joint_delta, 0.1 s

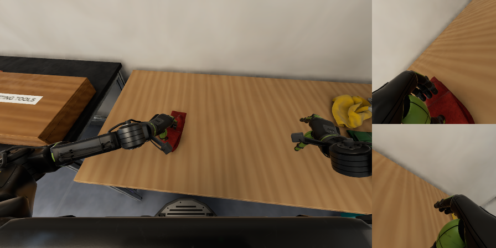R joints -6 111 -37 137 -3 -57 125, 373 -437 936, 31 -15 -94, 85 -40 35, 96, tips 15 -12 123, 21 105 124, 4 106 125, -12 107 122, -28 105 102. L joints 45 46 -72 128 18 -63 54, 417 68 878, 18 -11 -98, -85 48 -21, 41, tips 15 -19 124, 21 -75 125, 4 -75 125, -13 -76 122, -28 -78 109. Torso joints 431. Base. Head 0 54. Camera 94 -1 1390, 58 0 -81, 0 -100 0

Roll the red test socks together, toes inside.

R499500501500501500499499t500500500i500500500m500500500r500500500l500500500 L429540503537381560535501t500500500i500500500m500500500r500500500l500500500 B500500500
